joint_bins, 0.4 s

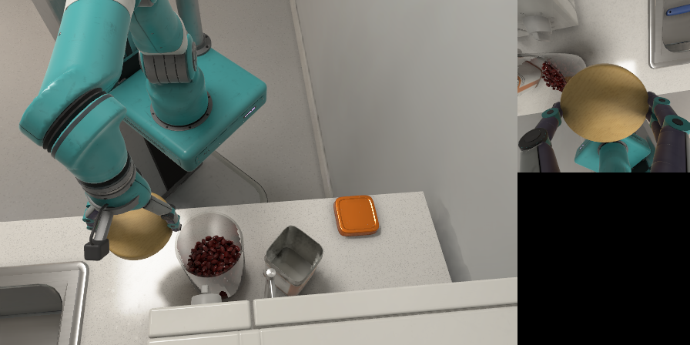R joints 47 17 74 -34 105 61, 323 -291 198, 2 -4 -100, -79 -62 1, 92, tips 0 -53 123, 10 53 124, -10 53 124. Torso joints 521. Camera 580 -340 714, -31 37 -88, 76 65 1

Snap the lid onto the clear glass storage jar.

98 142 104 124 141 68 185 128 128 128 128 128 128 128 128 128 128
